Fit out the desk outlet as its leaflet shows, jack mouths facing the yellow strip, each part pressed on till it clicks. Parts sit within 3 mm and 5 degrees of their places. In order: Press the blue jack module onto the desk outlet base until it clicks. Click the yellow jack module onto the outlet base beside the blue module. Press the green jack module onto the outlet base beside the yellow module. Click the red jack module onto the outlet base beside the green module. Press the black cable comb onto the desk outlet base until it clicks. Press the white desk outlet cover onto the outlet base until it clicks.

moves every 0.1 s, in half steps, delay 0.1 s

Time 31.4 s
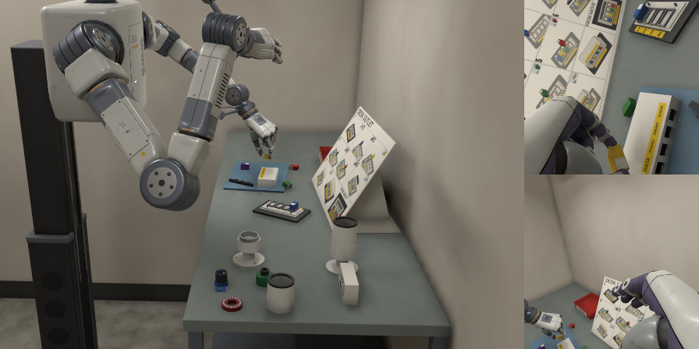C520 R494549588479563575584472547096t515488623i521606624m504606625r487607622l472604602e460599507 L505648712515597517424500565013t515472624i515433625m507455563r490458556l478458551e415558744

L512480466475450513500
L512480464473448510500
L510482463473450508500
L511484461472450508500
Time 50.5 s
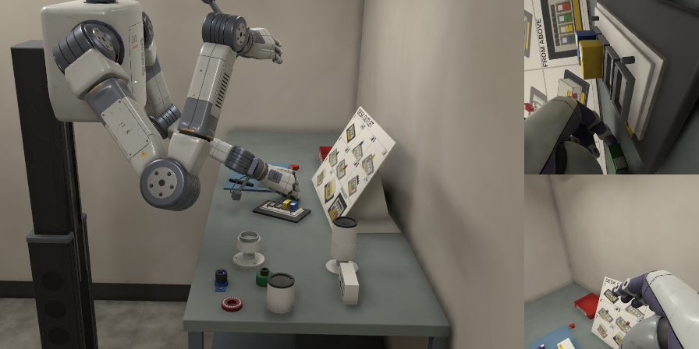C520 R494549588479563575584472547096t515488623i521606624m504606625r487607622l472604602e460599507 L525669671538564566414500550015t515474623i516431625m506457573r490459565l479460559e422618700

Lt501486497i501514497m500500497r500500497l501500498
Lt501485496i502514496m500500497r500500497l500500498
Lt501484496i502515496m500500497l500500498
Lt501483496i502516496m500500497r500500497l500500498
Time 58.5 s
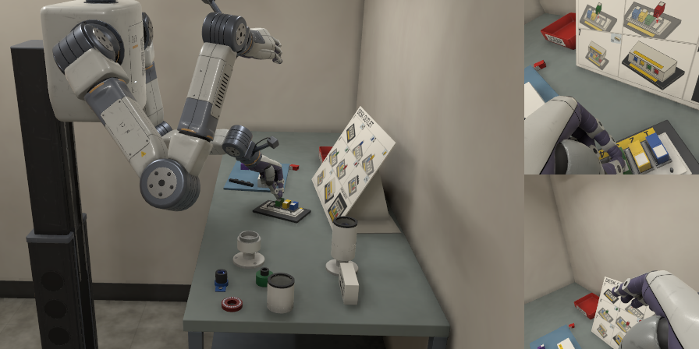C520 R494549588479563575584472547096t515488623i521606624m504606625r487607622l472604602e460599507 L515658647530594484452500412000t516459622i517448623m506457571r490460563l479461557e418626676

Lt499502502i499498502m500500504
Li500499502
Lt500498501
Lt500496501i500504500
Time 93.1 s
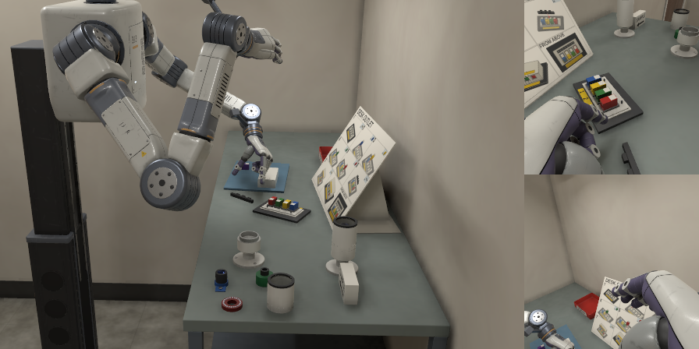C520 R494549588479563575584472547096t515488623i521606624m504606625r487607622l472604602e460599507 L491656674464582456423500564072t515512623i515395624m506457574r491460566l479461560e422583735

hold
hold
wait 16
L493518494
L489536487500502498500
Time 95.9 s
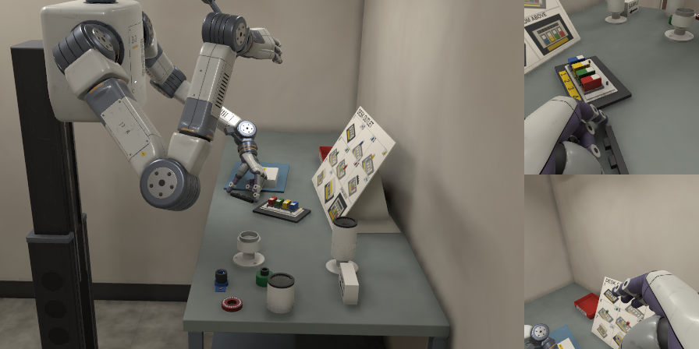C520 R494549588479563575584472547096t515488623i521606624m504606625r487607622l472604602e460599507 L487669670464582456424501565072t515512623i515395624m506457574r491460566l479461560e421591730

L498504500
hold
L498504500500500500500
Lt499498500
Lt499493502i500510502
L498502500t499489502
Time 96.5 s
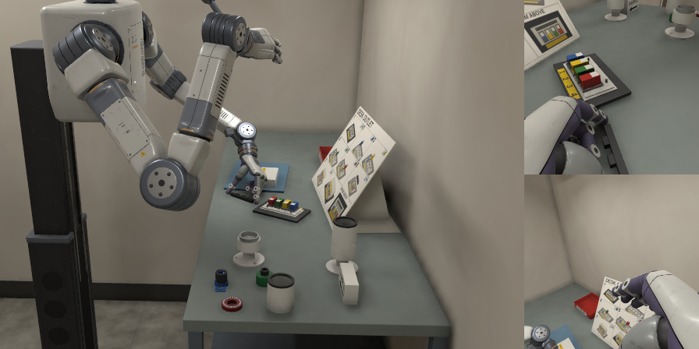C520 R493549588479563575584472547096t515488623i521606624m504606625r487607622l472604602e460599507 L487670669463582457424500565073t516513623i516394624m506457574r491460566l479461560e421591730

Li499510502
Li499508501
Lt498493500
Lt498493500
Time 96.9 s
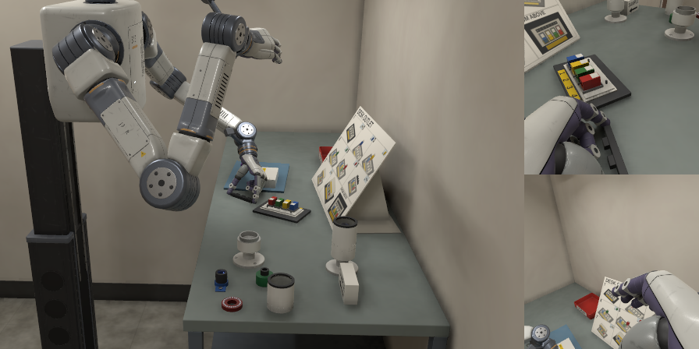C520 R493549588479563575584471547096t515488623i521606624m504606625r487607622l472604602e460599507 L487669669464582456424500565063t517507624i516401625m506457574r491460566l479461560e421591730

Lt498494501m500500499l500500499
Lt497493502i499509502m500500497r500500498l500500498
Lr500500497l500500497
Lt497491501i499511501m500500497
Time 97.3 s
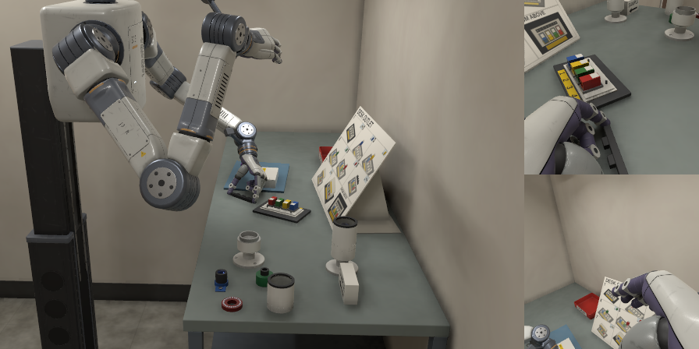C520 R493549588479563575584472547096t515488623i521606624m504606625r487607622l472604602e460599507 L487669669464582456424500565061t518505624i516401625m506457573r491460565l479461559e421591730

Lm500500497r500500497l501500497
hold
L498506502m500500497r500500497l501499498
L498502502
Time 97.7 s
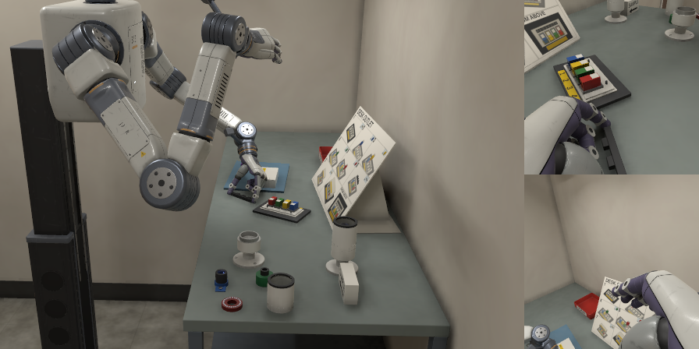C520 R493549588479563575584472547096t515488623i521606624m504606625r487607622l472604602e460599507 L487669669464582456424500565060t518505624i516403625m506457569r491460561l479461555e421591730

L498484502502500498500t497490501m500500497r499499498l500499498
L498462500505500495500e497464524
L503444495512498491500
L507440485520496486500t501490502m500499499r500499499l500499499
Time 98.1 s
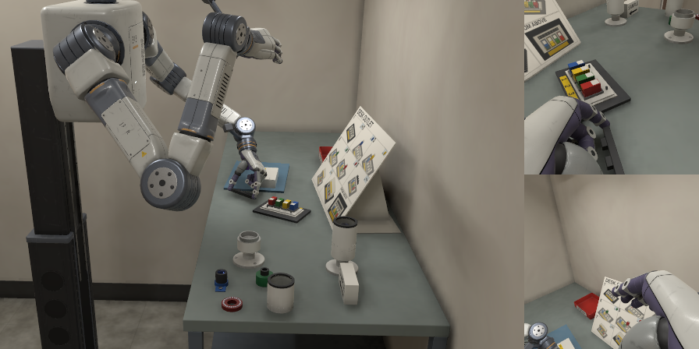C520 R494549588479563575584472547096t515488623i521606624m504606625r487607622l472604602e460599507 L487664669465584459424500564060t515505624i515403625m506457566r490460559l479460553e420588732

L516452475527496480500
L522470468530496476500
L524482466530496474500
L524490466533496473500
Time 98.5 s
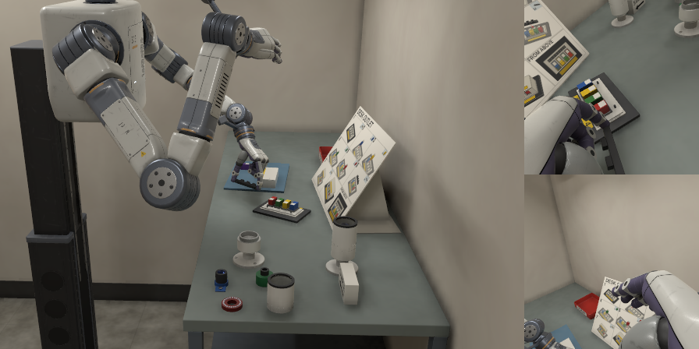C520 R493549588479563575584472547096t515488623i521606624m504606625r487607622l472604602e460599507 L491656664480595476422500562061t516505624i515403625m506456565r490459558l479459553e422579737

L523494464533496473500
L525496461537494472500
L532496460542494469500
L534496459544492467500
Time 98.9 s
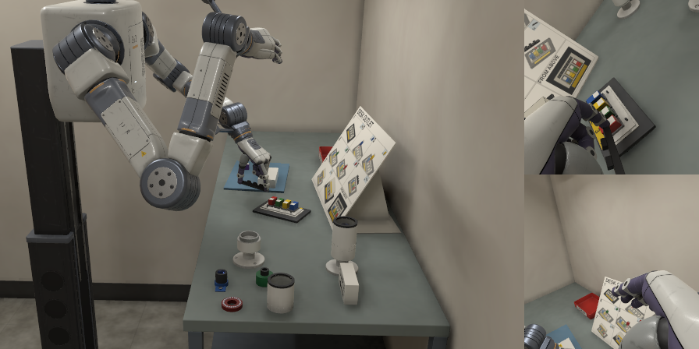C520 R493549588479563575584472547096t515488623i521606624m504606625r487607622l472604602e460599507 L497655657501600500420501560061t516505624i515403625m506456565r490459558l479459553e423586733

L534498457546492467500
L534500457546492469500
L534500457546494469500
L533500456548494470500
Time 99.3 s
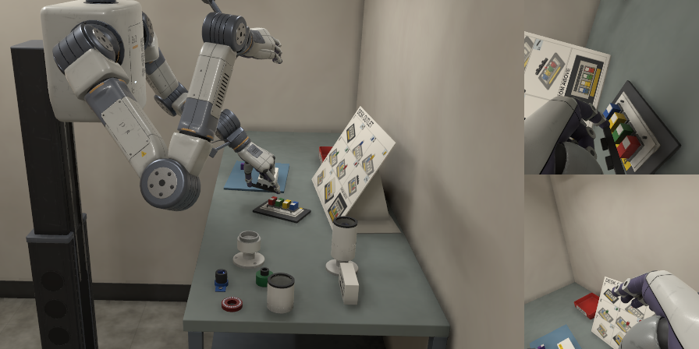C520 R494549588479563575584472547096t515488623i521606624m504606625r487607622l472604602e460599507 L505654650523592531417501555061t516505624i515403625m506456565r490459558l479459553e426603719

L533502456548494470500
L533508456548494470500
L532516458547494472500
L526524469535496479500
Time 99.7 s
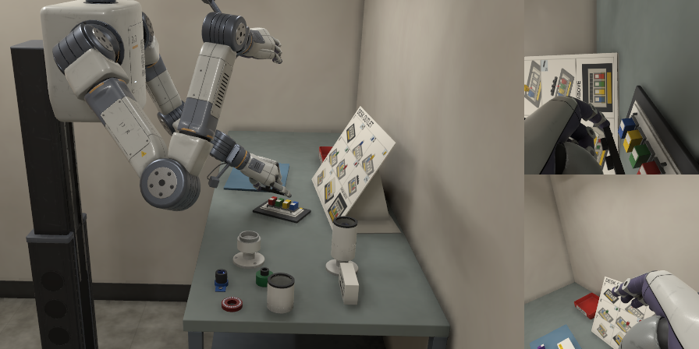C520 R494549588479563575584472547096t515488623i521606624m504606625r487607622l472604602e460599507 L512654641538570561415502552061t516505624i515403625m506456565r490459558l479459553e432615700

L515528481522498486500
L506522493
L500508500502500498500e507498497
Lt501491501r500499500
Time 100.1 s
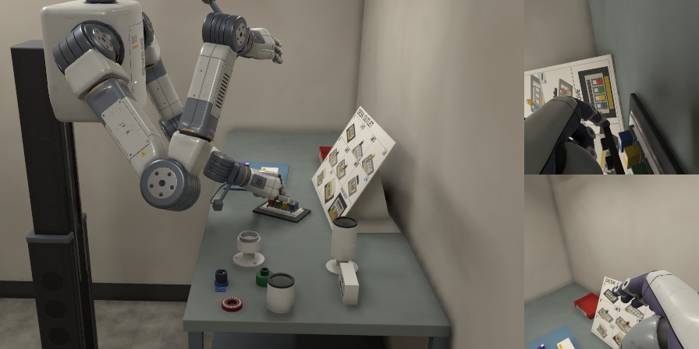C520 R494549588479563575584472547096t515488623i521606624m504606625r487607622l472604602e460599507 L515658638543557570414502551061t516505624i515403625m506456565r490459558l479459553e434619689

hold
L502502500
L504514499500502498500
L506528499503502497500
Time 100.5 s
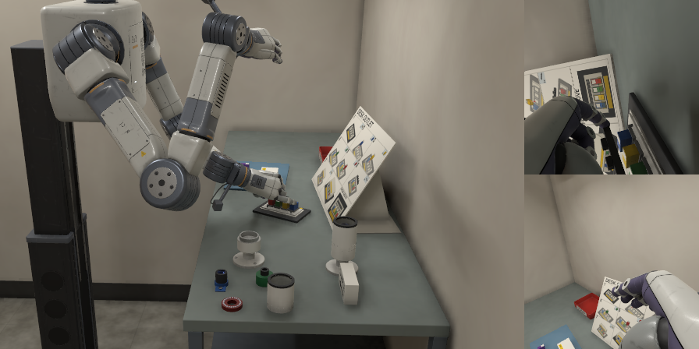C520 R494549588479563575584472547096t515488623i521606624m504606625r487607622l472604602e460599507 L515659638543557570414502551061t516505624i515403625m506456565r490458558l479459553e435619689

L502532498
L500524498
L500518498
L500514500
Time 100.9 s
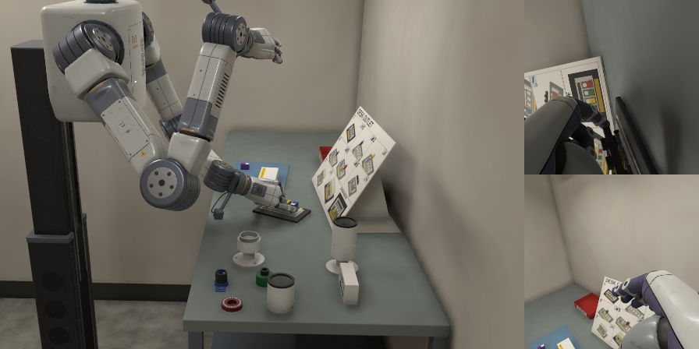C520 R494549588479563575584472547096t515488623i521606624m504606625r487607622l472604602e460599507 L516664638544555571414503551061t516505624i515403625m506456565r490458558l479459553e435620688

hold
L500506502
hold
hold
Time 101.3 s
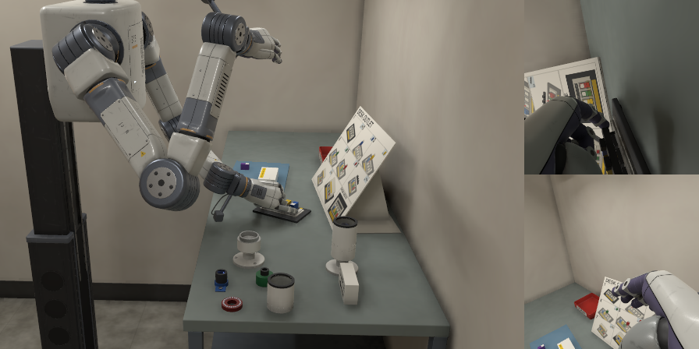C520 R493549588479563575584471547096t515488623i521606624m504606625r487607622l472604602e460599507 L516665638544555571414503551061t514506624i514403625m506456565r490458558l479459553e435620687

L500494502
L500482502t504490502
L500478500
L500480500
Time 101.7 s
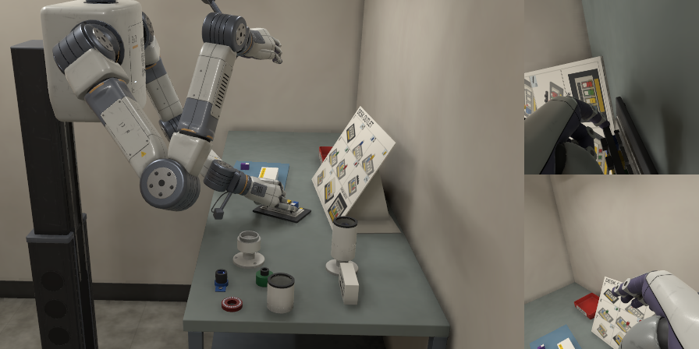C520 R494549588479563575584472547096t515488623i521606624m504606625r487607622l472604602e460599507 L516663638544555570414503552061t517506624i515403625m506456565r490458558l479459553e435620688

L500488500t499491501
L500494500
hold
hold
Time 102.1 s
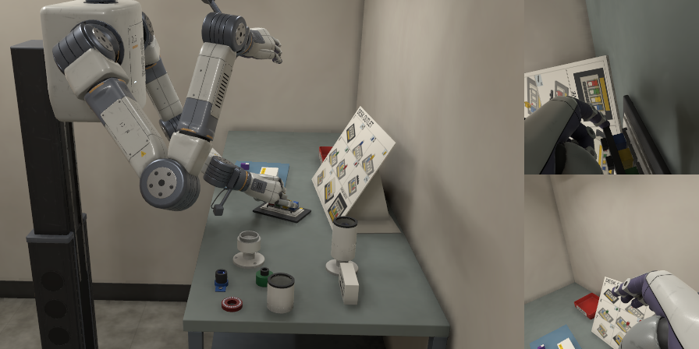C520 R494549588479563575584472547096t515488623i521606624m504606625r487607622l472604602e460599507 L516661638544556571414503552061t517506624i515403625m506456565r490458558l479459553e435619688

L500506500500500502500
L498510500499498504500
L496514499499496506500
L496512501499496506500
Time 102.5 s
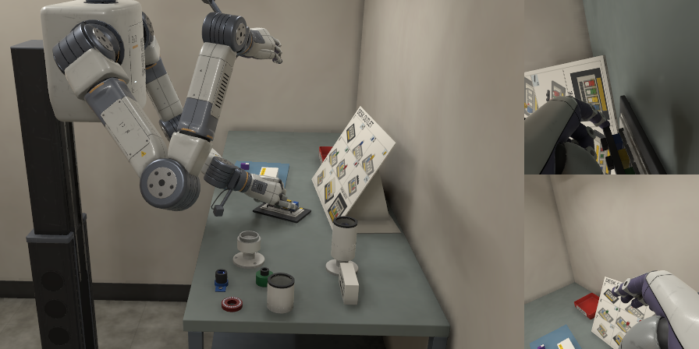C520 R494549588479563575584472547096t515488623i521606624m504606625r487607622l472604602e460599507 L516662638542557571414501551061t517506624i515403625m506456565r490458558l479459553e435620688

L498508502
hold
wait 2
L500502498
L498504498
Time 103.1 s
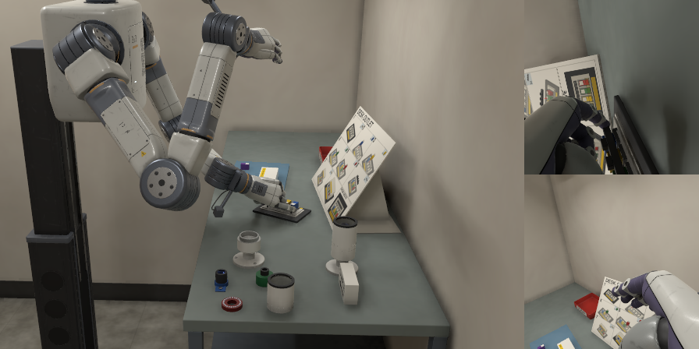C520 R494549588479563575584472547096t515488623i521606624m504606625r487607622l472604602e460599507 L515664638540558571413500550061t517506624i515403625m506456565r490458558l479459553e434620687

L498504498
L500506500
L500506500
L500506500
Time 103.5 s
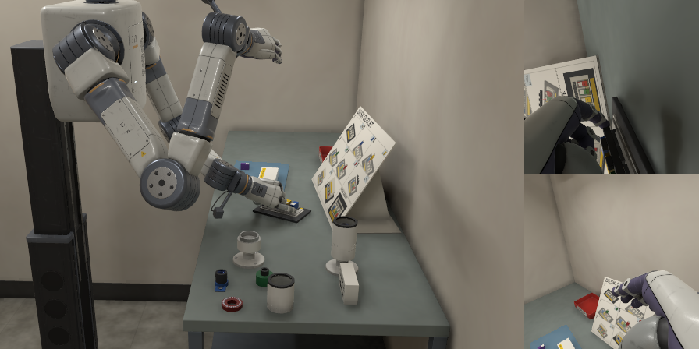C520 R494549588479563575584472547096t515488623i521606624m504606625r487607622l472604602e460599507 L515665638540558571413500550061t517506624i515403625m506456565r490458558l479459553e434620687

hold
hold
hold
L500500500
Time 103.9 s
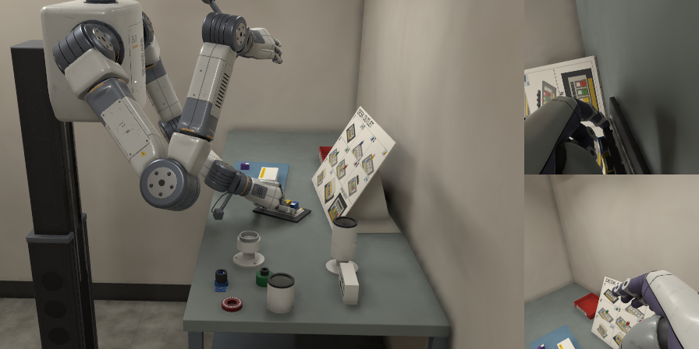C520 R494549588479563575584472547096t515488623i521606624m504606625r487607622l472604602e460599507 L515665638540558571413500550061t516506624i515403625m506456565r490458558l479459553e434620686

L500502500t500493501i501507501
Lt500498501i500502501
Lt500501500i500499500
Lt501503500i500497500
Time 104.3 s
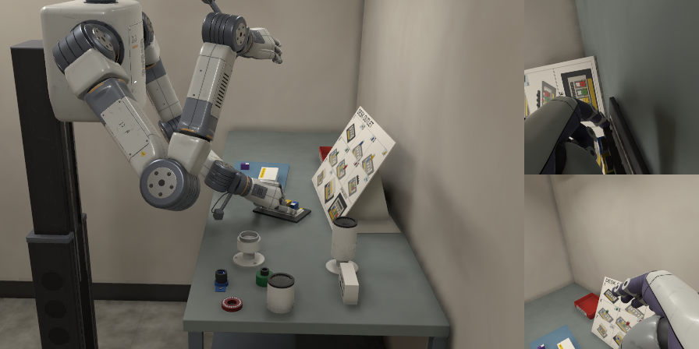C520 R494549588479563575584472547096t515488623i521606624m504606625r487607622l472604602e460599507 L515666638540558571413500550062t515506624i515402625m506456565r490458558l479459553e434620686

Lt501505500i500495500
Lt500508498i500490498m500501504r500500502l500502502
Li500494499m500500506r500500504l500501504
Lt500504498m500500506
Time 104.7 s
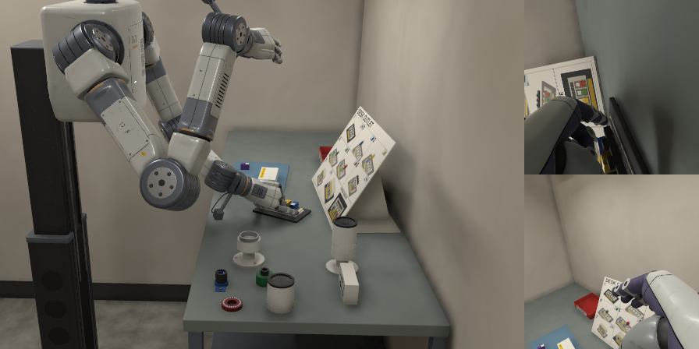C520 R494549588479563575584472547096t515488623i521606624m504606625r487607622l472604602e460599507 L515666638540558571413499550072t515513623i515394624m506456567r490458559l479460554e434620686

Lt499500500m500500505r499500503l500500502
Lt500498501l500500502
Li501501500m500500502r500500502
Lm500500501l500500502
